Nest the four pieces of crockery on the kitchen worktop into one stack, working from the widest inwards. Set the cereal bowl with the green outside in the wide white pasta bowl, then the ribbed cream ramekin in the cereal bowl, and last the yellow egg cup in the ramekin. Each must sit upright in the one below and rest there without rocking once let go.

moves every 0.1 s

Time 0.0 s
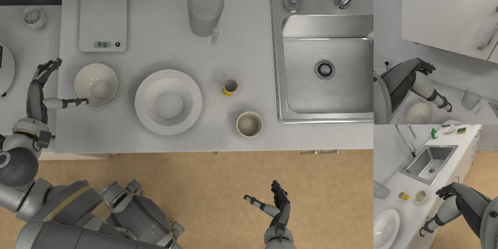C581 R551700242449558564586540532081t513490603i518589604m503590605r489590602l476588586e570718148 L439654301563554556556518419081t513510603i518411604m503411605r489410602l476412586e353668266

hold
R493501504501498498500t500503501i500497501m500496500r500496500l500497501
R483502511504494495500t500507501i500493501m500493500r500493500l500495503
R475504516506491492500t500510501i500490501m500490500r500490500l500493504
R471505518507489491500t500511500i500490500m500489500r500490500l500494503
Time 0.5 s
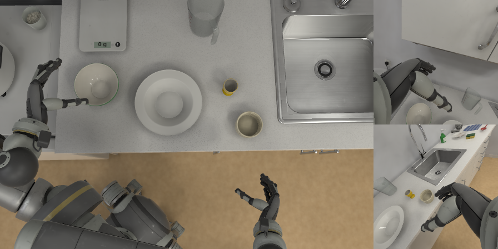C581 R543701246448559562585530543070t513498605i518580606m503581605r490581602l476582589e570720152 L439654302563554556556518419081t513510603i518411604m503411605r489410602l476412586e353668266

R470504519508488490500t500511500i500490500m500489500r500489500l501494503
R470504519509488489500t500511500i500490500m500489500r500489500l501493502
R470505519509488489500t500503500i500499500m500499500r500494500l500493502
R470505519508488490500t500512500i500495500m500497500r500495500l500492501
R470504519508488490500t500501500i500499500r500499500l499502499
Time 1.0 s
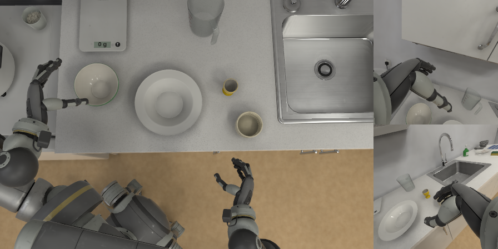C581 R527704257446560559576506564046t513512605i518570606m503571605r490569602l478568593e569725163 L439654301563554556556518419081t513510603i518411604m503411605r489410602l476412586e353668266

R469504519508488490500t500502500i500496500m500495500r500498500l499502499
R469505519508488490500t500507499i500495500l499501498
R470505519508487489500t501520496i500490499m500495499
R470504518508487489500t500501500i500499500m500499500l500503498
R470504519509488490500t500492501l500501499
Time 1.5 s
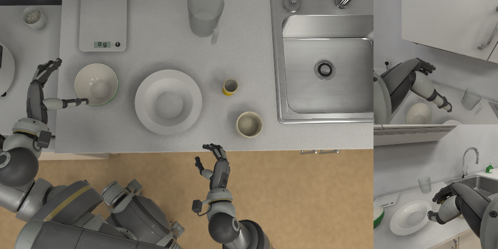C581 R510706267444562555558481579031t513521604i518563605m503566605r490567602l477570592e566730176 L439654301563554556556518419081t513510603i518411604m503411605r489410602l476412586e353668266

R470504519509488490500
R470505519508488490500i500502500
R470504519508488490500
R469504519508488490500
R469504518508488489500
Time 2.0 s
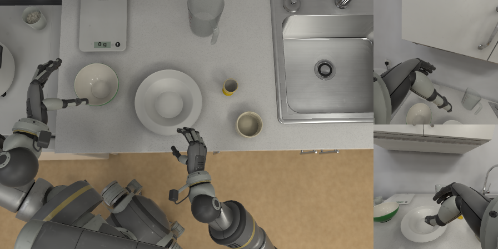C581 R494709277444564552533460585042t513512605i518567606m503566605r490567602l477569591e561734189 L439654301563554556556518419081t513510603i518411604m503411605r489410602l476412586e353668266

R470504518508488489500
R470504519509488490500
R470505519509488490500
R470505519508488490500
R470504519508488490500
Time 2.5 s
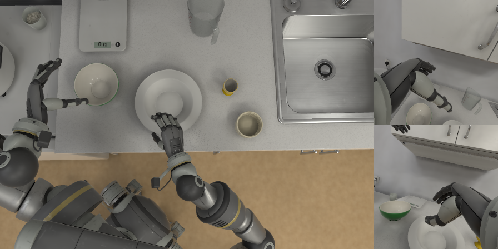C581 R477711287446567550504443582042t513512605i518567606m503566605r490567602l477569591e556733201 L439654301563554556556518419081t513510603i518411604m503411605r489410602l476412586e353668266

R470504518508488490500
R470505518508488489500
R470506519508488489500
R470507519508488490500
R470508518508488490500
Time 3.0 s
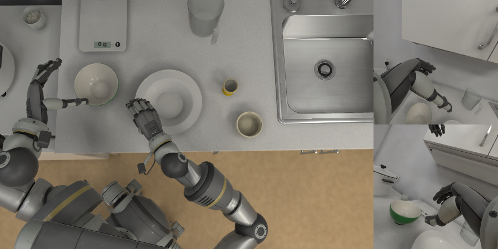C581 R461715297448570548475433570042t513512605i518567606m503566605r490567602l477569591e549727213 L439654301563554556556518419081t513510603i518411604m503411605r489410602l476412586e353668266

R471510518508488490500
R470513519508488490500
R469518521508488490500
R472522520506490492500
R477525517504494495500
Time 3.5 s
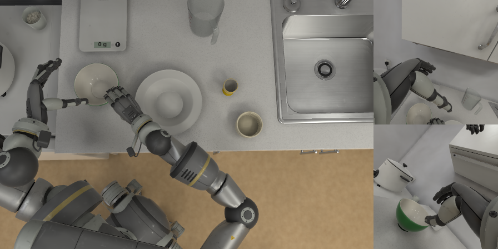C581 R445724307451573548450431553042t513512605i518567606m503566605r490567602l477569591e540717225 L439654302563554556556518419081t513510603i518411604m503411605r489410602l476412586e353667266

R483525512503497497500e485502511
R489524508e490505507
R495516504e494506503
Re497505500
hold
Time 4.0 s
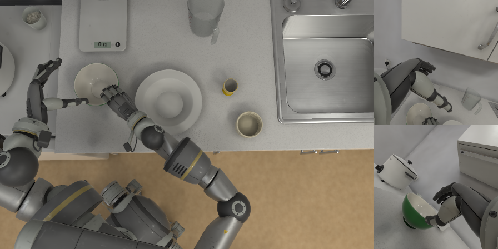C581 R441732310451573548448431551042t513512605i518567606m503566605r490567602l477569591e535720228 L439654301563554556556518419081t513510603i518411604m503411605r489410602l476412586e353668266

hold
R500502501t500501500i500499500l500499500
R499508503t500504500i500496500m500496500r500496500l500495500
R496515504t500505500i500495500m500495500r500495500l500494500
R495518504t500505500i500495500m500495500r500495500
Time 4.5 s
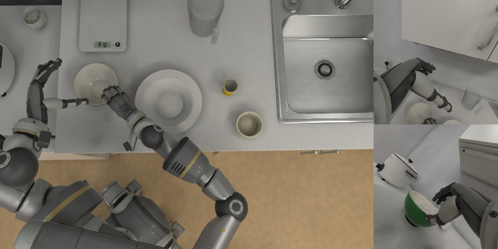C581 R440737311451573548448431551034t513516605i518563606m503563605r490564602l477564591e534722229 L439654301563554556556518419081t513510603i518411604m503411605r489410602l476412586e353667266

R496518505t500509498i500495499m500498499r500497500
R497517504t500501500i500499500m500499500
R496515503t500499500
R496512503
R498509503
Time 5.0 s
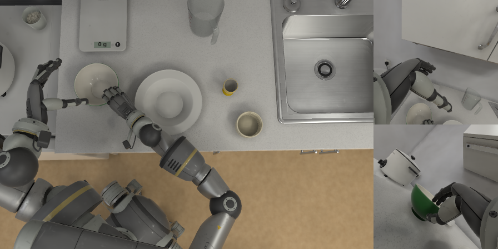C581 R438745314451573548448431551030t513518604i518561606m503561605r490562602l477563591e531727229 L439654301563554556556518419081t513510603i518411604m503411605r489410602l476412586e353667266

R499505501
R500502500
hold
R500500500
Rt500501500i500497500m500498500r500498500l500498500
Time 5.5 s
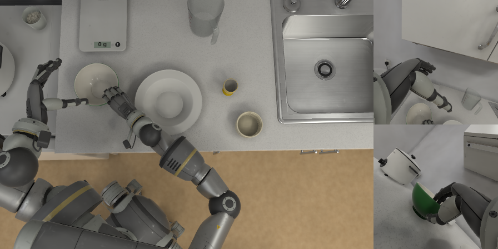C581 R438746314451573548448431551030t513518604i518561606m503561605r490561602l477563591e530728229 L439654301563554556556518419081t513510603i518411604m503411605r489410602l476412586e353667266

Rt500505500i500494500m500495500r500495500l500494500
Ri500494500m500495500r500495500
Rt500504500i500494500m500495500r500495500l500495500
Rt500504500i500494500m500495500r500495500l500495500
Rt500504500i500494500m500495500r500495500l500495500
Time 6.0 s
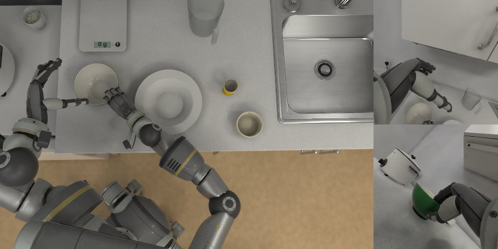C581 R438746314451573548448431551017t513523605i518551606m503553605r490554602l477555592e530728229 L439654301563554556556518419081t513510603i518411604m503411605r489410602l476412586e353667266

Rt500499500i500494500m500495500r500495500l500501500
Ri500494500m500495500r500495500
Ri500493500m500495500r500494500
Rm500495500r500494500
Ri500498499m500494500r500500499
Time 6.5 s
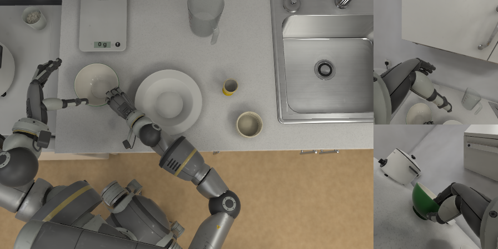C581 R438745314451573548448431551012t513520605i518544606m503546606r489547603l477557592e530728229 L439654301563554556556518419081t513510603i518411604m503411605r489410602l476412586e353667266

Rt500509498i499495498m500499499r500498499
Rt502523493i499489495m500497497r500497499l500499500
Rt504532486i498483492m500494495r501495498
Rt504534484i498481491m501493496r501493497l500498500
Ri497481491
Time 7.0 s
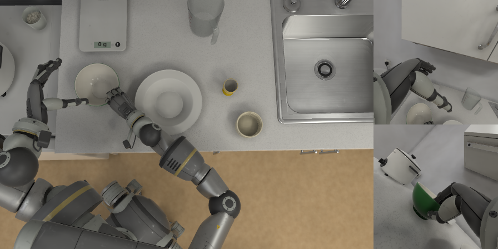C581 R438746314451573548448432551006t513524604i518542605m504542603r490546602l477556592e530728229 L439654302563554556556518419081t513510603i518411604m503411605r489410602l476412586e353667266

Rt504534484r500495498l500498500
Rm500495498
Rt504535483m499496498
hold
hold
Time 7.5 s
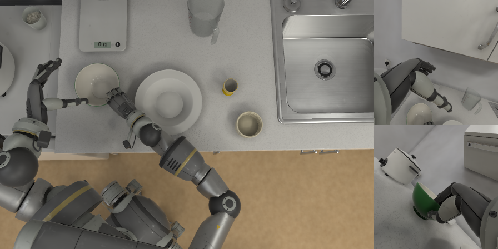C581 R438746314451573548448432551006t513523604i518542605m503542603r489546602l477555592e530728229 L439654302563554556556518419081t513510603i518411604m503411605r489410602l476412586e353667266

R500499500
hold
hold
hold
hold
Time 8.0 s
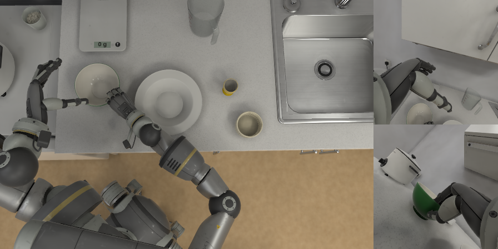C581 R438746314451573548448432551006t513523604i518542605m503542603r489546602l477555592e530728229 L439654302563554556556518419081t513510603i518411604m503411605r489410602l476412586e353667266

hold
hold
Rm501497499l501498500
hold
R500498500
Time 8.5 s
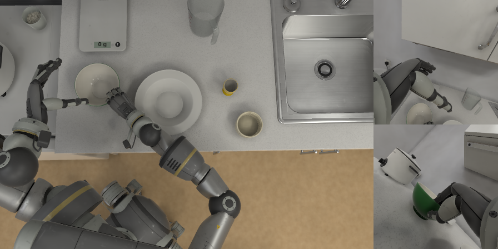C581 R438746314451573548448432551006t513523604i518542605m504542604r489546602l477554592e530728229 L439654302563554556556518419081t513510603i518411604m503411605r489410602l476412586e353667266

R500491500
R502482499
R509475497
R518472494500502500500t504534484i497482491m500493497r501496499l500498500
R529473491500505500500
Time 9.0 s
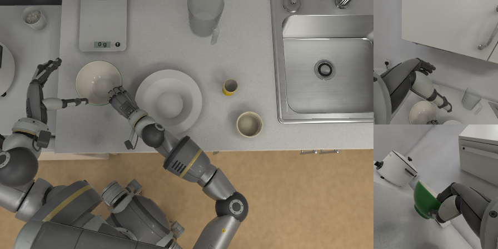C581 R443735312453573549449432553000t513527604i518540605m504540603r490544602l477553592e534721229 L439654302563554556556518419081t513510603i518411604m503411605r489410602l476412586e353667266

R537475487501508501500
R543480486501510501500
R545486485501510501500
R547492485500510500500
R547496484500510500500
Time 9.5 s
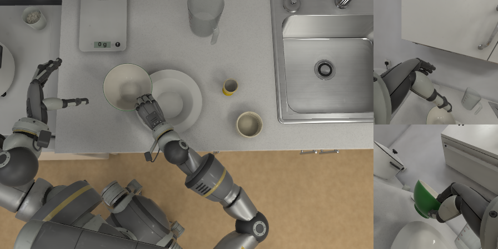C581 R467727305462573557459432561000t512526604i518539604m504539603r490544602l477552592e549724215 L439654302563554556556518419081t513510603i518411604m503411605r489410602l476412586e353668266

R546500485501510500500t504535482i498484492l500498499
R544502486501510501500
R539504487500508501500
R533505489500505500500
R527505491l499500500
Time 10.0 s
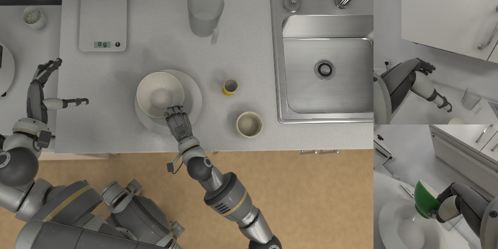C581 R489729298470573561468432566000t512526604i517539604m504539603r490543601l477551591e559728198 L439654301563554556556518419081t513510603i518411604m503411605r489410602l476412586e353667266

R521505493
R511503496
R503501499501500500500
hold
hold
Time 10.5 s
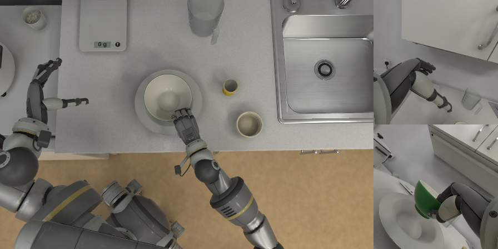C581 R493731297470573562468432566000t512526604i517539604m504539603r490543601l477552591e562727194 L439654302563554556556518419081t513510603i518411604m503411605r489410602l476412586e353667266

R500508503499500499500
R499517505497500497500
R498521505496500497500t505534482i498485492m501494496l500499500
R498519502497500498500
R499517501498500499500
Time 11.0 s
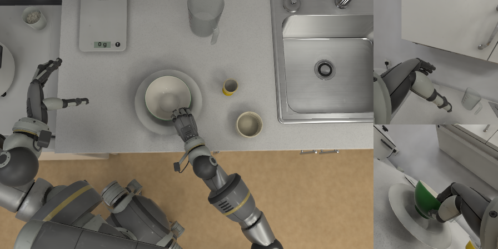C581 R492740299474578557465437570000t513527604i518539605m506539603r490543601l477552591e560728196 L439654302563554556556518419081t513510603i518411604m503411605r489410602l476412586e353667266

R500515500
R500512500
R501508499
R500504499
hold
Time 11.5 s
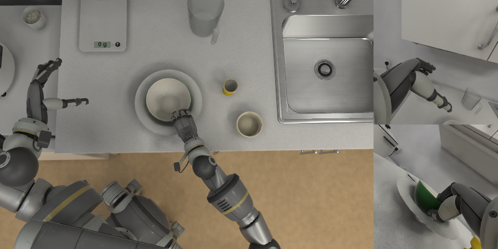C581 R492745298474578557465438570000t513527604i518539605m506539603r490543601l477551591e560731195 L439654301563554556556518419081t513510603i518411604m503411605r489410602l476412586e353667266

hold
hold
R500500500500500500500t502518494i498492497m498496498r500499500l500499500
Rt499500500i500499500m500499500r500499500l500499500
Rt500499500i501500500m500501500r500501500l500501500
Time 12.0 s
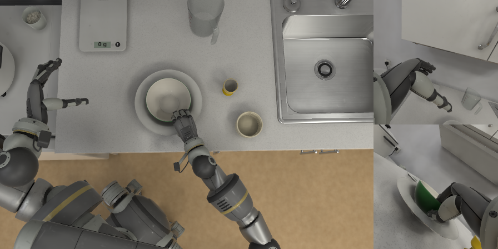C581 R492745299474578556465438570004t513524604i518541605m506539604r490543602l477551591e559731195 L439654302563554556556518419081t513510603i518411604m503411605r489410602l476412586e353667266

Ri501500500m501501500l500502500
Rt500502499i501503501m501502500r500502500
Rt500502499i500503500m501503500r500503500l500502500
Rt500499500i500507500m501507501r500507500l500504500
Rt500499500i500509500r500506500
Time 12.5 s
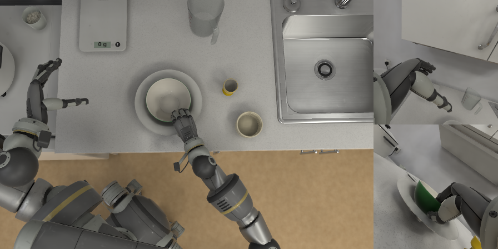C581 R492745299474578557465437570009t513523604i518545606m507545604r490549602l477555591e559731195 L439654302563554556556518419081t513510603i518411604m503411605r489410602l476412586e353667266

Rt500499500i500509500l500501500
Ri500502499l500499500
Rt500499499l500498500
hold
Rt500498500i500499500
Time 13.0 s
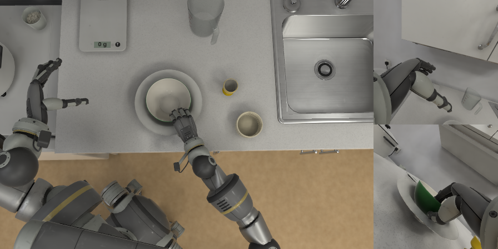C581 R492745299474578557465437570012t513523603i518548605m507548605r490551602l478554591e559731195 L439654302563554556556518419081t513510603i518411604m503411605r489410602l476412586e353667266

hold
hold
R502492497t500492501i500509500m500508500r500506500l499505500
R503483495t500487501i500513501m499512501r500509500l499509500
R506473492t500484501i500515501m499512501r500510500l500511500
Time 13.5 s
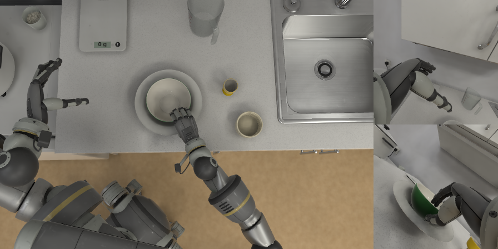C581 R493742298474578557465438570027t513516604i519555605m507554605r490556602l477559591e561729195 L439654302563554556556518419081t513510603i518411604m503411605r489410602l476412586e353667266

R510469489500501501500t500486500i500513501m498513501r500511501l501509500
R520471488498506504500i499512500m497513500r500512501l500510500
R527478488496511507500t500493500i499511500m498514500r500513500l500509500
R527486490496514509500t500493500i499511499m499512499r500513500l499512498
R525493492496515510500t500491500i500511500m499512500r500512500l500510497
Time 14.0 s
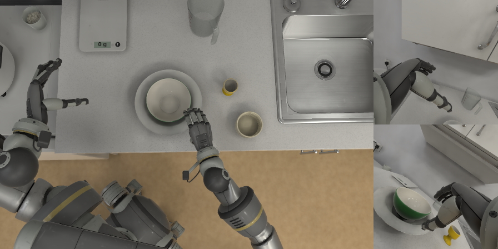C581 R505729291475578557485438577066t513498605i517577606m504576605r490577603l477578591e565724187 L439654301563554556556518419081t513510603i518411604m503411605r489410602l476412586e353667266

R524496494496515510500t500491499i500510500m499511500r500511500l500509496
R523497494496515510500t500493499i500508500m500511500r500510499l500508496
R523498494495516510500i500506499m500508500r500507499
R523499495495516509500i500504499r500504500
R524499495496515509500l500501499
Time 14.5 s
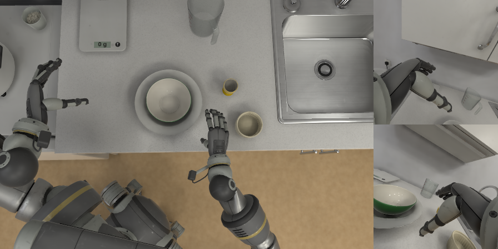C581 R518727288477578558519446582081t513490603i518589604m503590606r490590602l477587586e565729181 L439654301563554556556518419081t513510603i518411604m503411605r489410602l476412586e353667266

R524499495496515510500r500501500
R524499494496516510500
R523498494495516510500l500499501
R523498495495515510500
R524499495496515509500l500499501
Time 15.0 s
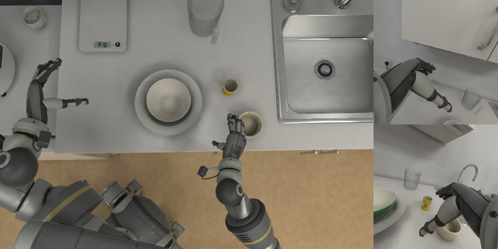C581 R531726285479579557551459576081t513489603i518588605m503590606r490590602l477587586e566731178 L439654301563554556556518419081t513510603i518411604m503411605r489410602l476412586e353667266

R524500495496515509500l500501499
R524500495495515510500
R524501496495516510500
R524501496496516510500l499502499
R524502497496515509500
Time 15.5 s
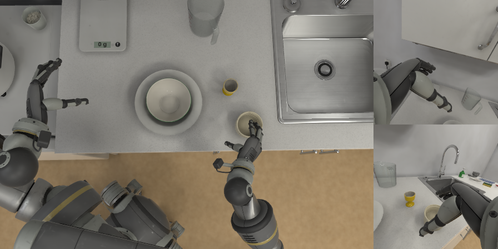C581 R544727283480580557577477559081t513489603i518588605m503590606r490590602l477586587e566730178 L439654301563554556556518419081t513510603i518411604m503411605r489410602l476412586e353667266

R524503498495515509500
R523505499495515510500
R522508501496515510500
R521515506496514509500
R518522510496512507500
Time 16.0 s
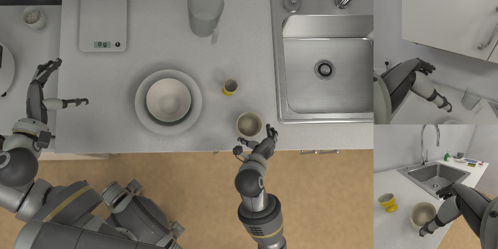C581 R556732284481581555593496537081t513489603i518588605m503590606r490590602l476588586e565730181 L439654301563554556556518419081t513510603i518411604m503411605r489410602l476412586e353667266

R509523513497508504500
R501520512
R498512507500501500500
R499504502
hold
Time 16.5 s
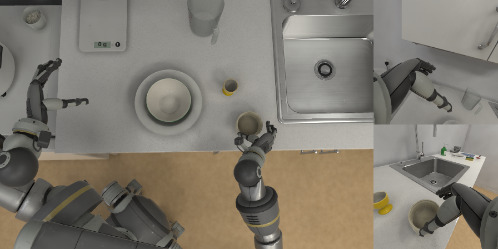C581 R557739288482582555595499533081t513489603i518588605m503590606r490590602l476588586e563733184 L439654301563554556556518419081t513510603i518411604m503411605r489410602l476412586e353667266

hold
hold
Rt500497499i500505498m500501499
Rt500491496i500512494m500507496r500504498l500502499
Rt499485491i500518489m500515491r500508495l500506496
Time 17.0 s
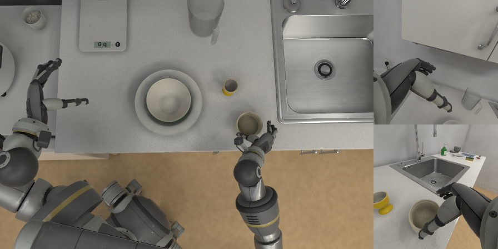C581 R557739288482582555594499533081t513483601i518594602m503594603r490592601l476589585e563733184 L439654301563554556556518419081t513510603i518411604m503411605r489410602l476412586e353667266

Rt498484489i500517488m500516489r500516490l499513490
Rt497489490i500513490m500510492r500516489l498513488
Rt498494494i500507493m500508493l499509491
Ri500505494r500506495
Rt502499499i500504495l499503496
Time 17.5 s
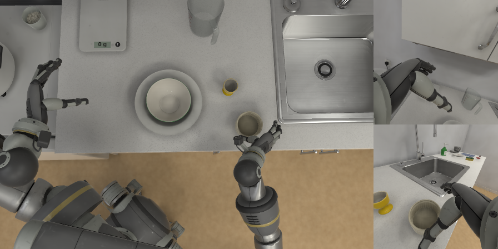C581 R557739288482582555594499533081t510469590i517609591m503610591r490610589l475602574e563733184 L439654301563554556556518419081t513510603i518411604m503411605r489410602l476412586e353667266

R500501501t502501501i500492505m500498502r500497502l501498502
R498507505t502504504i500488509m500494505r500492506l501495505
R497513508t501508506i500486509m500491507r500490508l501495505
R496516510t500510508i500494504m500489508r500489507l500495504
R497516510t500509506i500496502m500495504r500495504
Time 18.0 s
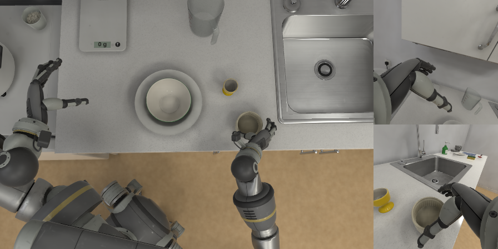C581 R556745292482582555594499533081t512478597i517597600m503600599r490599597l477595581e562735186 L439654302563554556556518419081t513510603i518411604m503411605r489410602l476412586e353667266

R497515509t500506504m500495503r500496502
R497513508t500501500i500497501m500498500
R498510507t500507502i500492503m500494502
R498508506t500497498i500501500m500499501
Rt501500500m500500501
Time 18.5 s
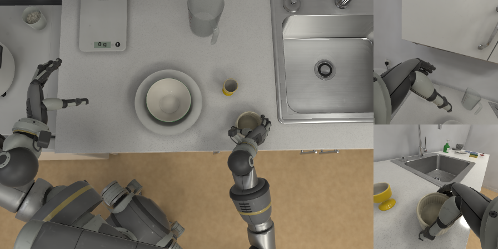C581 R555750295482582555594499533081t513483599i517593601m503596601r490597598l476594581e559738189 L439654301563554556556518419081t513510603i518411604m503411605r489410602l476412586e353667266

Rt500508502i500499500m500499500
Rt500499499i500501499m500501500
Rt500499499i500499500m500499500
Rt500497500i500502500m500500501r500499501l500498502
Rt500503503i500498503m500496503r500496503l500495504
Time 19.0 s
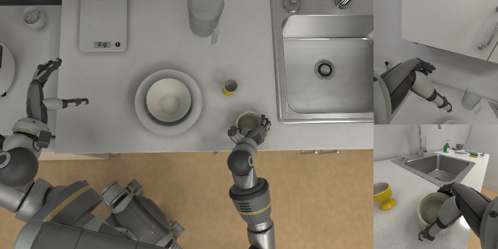C581 R554750295482582555594499533081t513484600i517595601m503595602r490596599l476593582e559738189 L439654301563554556556518419081t513510603i518411604m503411605r489410602l476412586e353667266

Rt500507504i500494504m500493504r500493504l500492505
Rt500510504i500490504m500490503r500490503l500494504
Rt500502501i500498501m500494501r500494501
Rm500499500r500496500
Rt500517505i500492503m500497501l500497501
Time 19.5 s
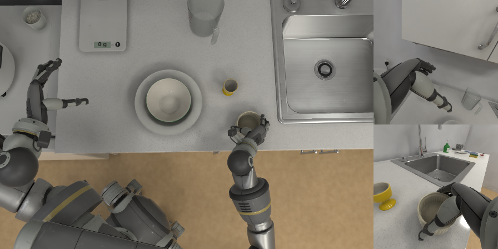C581 R555750295482582555594498533081t513484601i518594602m503588605r490587602l476586587e559738189 L439654301563554556556518419081t513510603i518411604m503411605r489410602l476412586e353667266

Rt500533506i499483505m500493501r500496501
Rt501544504i499477505m500489501r500494501
Rt500537503i498480504
Ri498480504m501488500r501492501
Rt498536502i498479505m501487501
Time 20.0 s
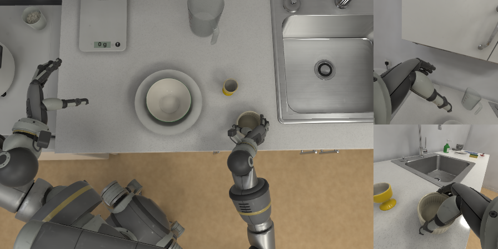C581 R554750295482582555594498533081t514491604i518590604m503588605r489587602l476584588e559738189 L439654301563554556556518419081t513510603i518411604m503411605r489410602l476412586e353667266

Rr501492502
hold
R500503501500500501500
hold
hold
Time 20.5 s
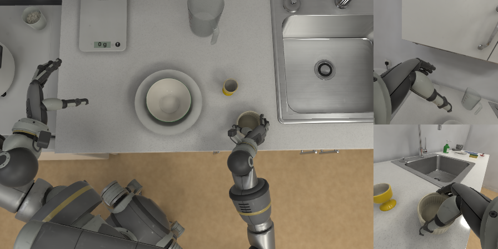C581 R554750295482581556594498533081t514491604i519591603m503588606r489587602l476584588e559738189 L439654301563554556556518419081t513510603i518411604m503411605r489410602l476412586e353667266

hold
hold
Rt497536502r502493501
hold
hold
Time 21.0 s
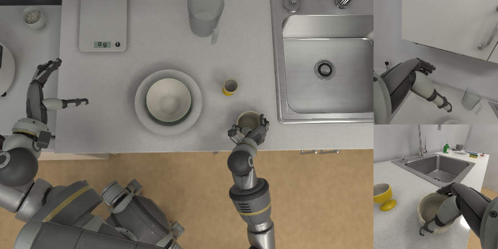C581 R554750295482581556595498533081t513490604i519591603m503588606r489587602l476584588e559738189 L439654301563554556556518419081t513510603i518411604m503411605r489410602l476412586e353667266

hold
R500503500
R500502500
R500494500
R498484501
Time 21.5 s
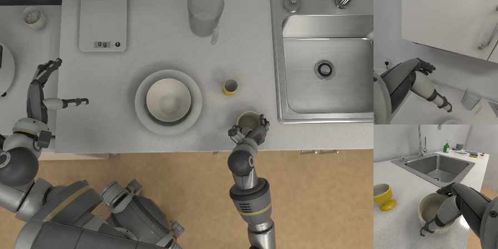C581 R554748295482582555595499533081t511490603i519590604m503588606r489587602l476584588e560737189 L439654302563554556556518419081t513510603i518411604m503411605r489410602l476412586e353667266

R491473503
R482467505
R472466508500499500500t501536502i497479504r502492501
R464468511500498500500
R458472512499498500500
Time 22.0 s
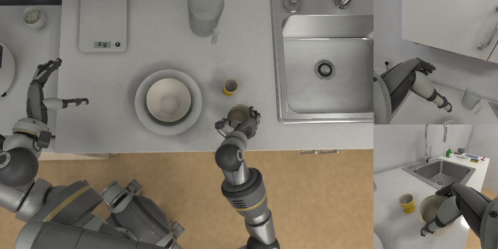C581 R541732299481581555594499534081t511491603i518587605m503588606r489587602l476584587e558730199 L439654301563554556556518419081t513510603i518411604m503411605r489410602l476412586e353667266

R454476513499498500500t502535502i497484503r502492501
R451483514500498500500t502534503i497485503e488478530
R450489514500498500500t503533503i497486503e490468527
R450494514500497500500t502532503e489463525
R450497515i497487503m501489500e485462525
